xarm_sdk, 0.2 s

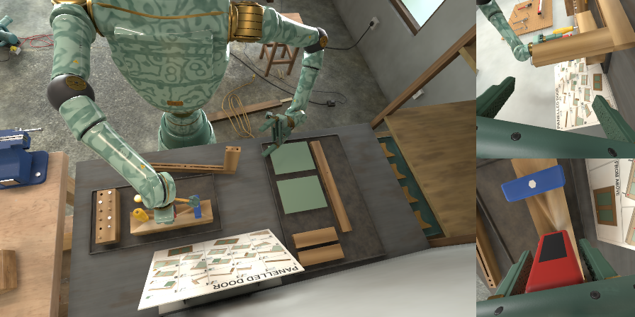R 554 2 164, -1 -1 -100, 99 10 -1, 66. L 299 334 149, 66 -74 12, 41 22 -89, 110. Base. Camera 747 124 961, -42 12 -90, 5 99 11
right.set_servo_cartesian([553.9, 1.6, 164.1, -179.6, 0.5, 95.8])
right.set_gripper_position(508)
left.set_servo_cartesian([299.3, 334.3, 149.3, -82.2, 26.4, -134.6])
left.set_gripper_position(850)
base.move(0.0, 0.0, 0.0)

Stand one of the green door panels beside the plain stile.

right.set_servo_cartesian([554.0, 1.5, 164.1, -179.6, 0.5, 95.8])
left.set_servo_cartesian([298.1, 354.5, 153.2, -82.5, 42.7, -139.3])
base.move(-0.1, 0.0, 0.0)
